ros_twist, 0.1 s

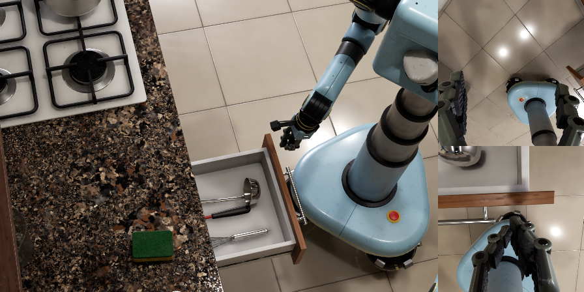R 212 -274 124, 15 -17 -97, -71 -71 1, 0. L 614 241 401, 0 0 -100, 0 -100 0, 104. Camera 1255 -41 2103, -42 -18 -89, -51 86 6

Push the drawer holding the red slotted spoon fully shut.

right_twist: {linear: {x: -0.010, y: -0.015, z: -0.092}, angular: {x: 0.00, y: -0.03, z: 0.00}}
right_gripper: {position: 0.000}
left_twist: {linear: {x: 0.000, y: -0.001, z: 0.000}, angular: {x: 0.00, y: 0.00, z: 0.00}}
left_gripper: {position: 0.104}
